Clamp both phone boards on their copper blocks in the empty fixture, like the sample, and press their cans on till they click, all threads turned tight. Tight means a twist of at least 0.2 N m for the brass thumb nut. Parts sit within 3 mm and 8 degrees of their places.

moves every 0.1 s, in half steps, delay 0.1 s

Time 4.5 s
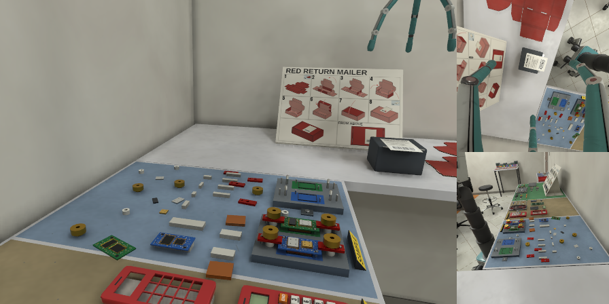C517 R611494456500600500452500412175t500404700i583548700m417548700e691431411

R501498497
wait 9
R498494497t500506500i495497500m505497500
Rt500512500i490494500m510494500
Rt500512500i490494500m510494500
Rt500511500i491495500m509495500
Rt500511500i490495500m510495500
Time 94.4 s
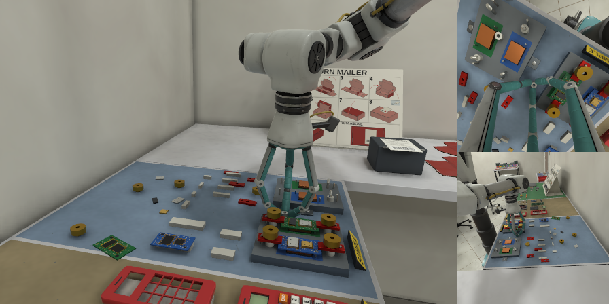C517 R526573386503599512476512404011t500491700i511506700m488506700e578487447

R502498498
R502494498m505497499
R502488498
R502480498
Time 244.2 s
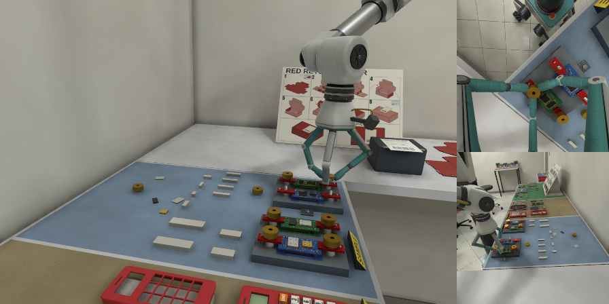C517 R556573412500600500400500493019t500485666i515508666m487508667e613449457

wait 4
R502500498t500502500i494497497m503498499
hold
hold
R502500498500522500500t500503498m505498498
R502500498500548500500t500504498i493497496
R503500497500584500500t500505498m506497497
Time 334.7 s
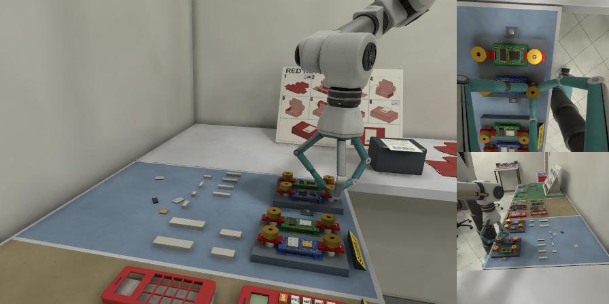C517 R552573397500600504570503428020t500484667i514508667m486509666e605466456

R502496498503638503500
R502496498503636503500
R502496498503628503500
R502498498501612506500
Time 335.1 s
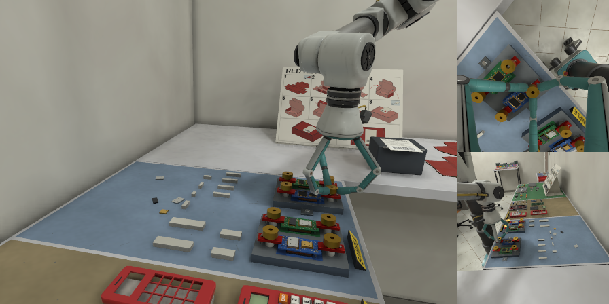C517 R552573397501600504499504400020t500484667i514508667m486509666e606468455

R502498498501576504500
R502496498500540502500t500502499i496498498m501496499
hold
hold
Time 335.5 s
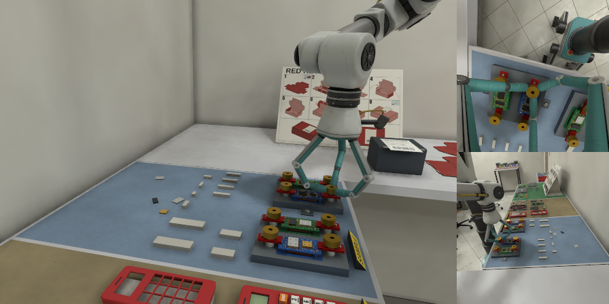C517 R552573397501600504451504413020t500484667i514508667m486509666e606468455

Rt500503498m502497498
Rt500504498i496497497m503497498
R502498498500498500500t500502499i498498499m502498499
R502498498500492500500t500499500i500500501m500500501
R502498498500466498500i501501500m499500500e497484505
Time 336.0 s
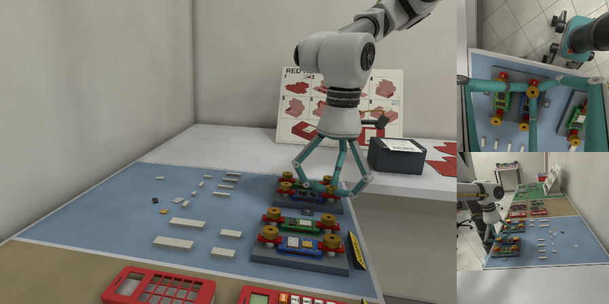C517 R552573397501600504450504414020t500483667i514508667m486508666e606468455

R502498498500424498500t500498500i501501500m498501500
R500498498499386496500t500498500i502501500m498501500
R502498498499364494500t500497500i502501500m498501500
R502498498499358494500t500498500
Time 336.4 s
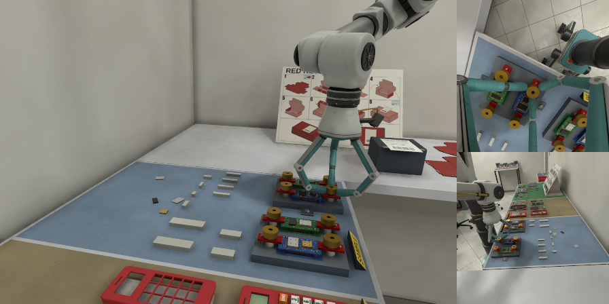C517 R552573397501600505481505402024t500481667i516510667m484509666e605467455

R502498498499356494500i502501500m499501500
R502498498499356494500i501500500m499501501
R502498498499354494500i501500500
R501498496499354494500t500499500
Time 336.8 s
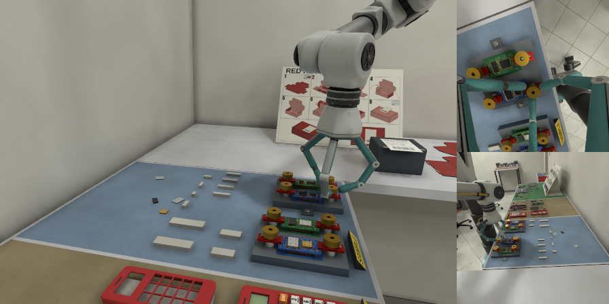C517 R552573397501600505567503426029t500479667i518511667m482510667e605466456

R501496496499354494500
R501498496499356494500
R502498498499356494500
R502498498497356495500
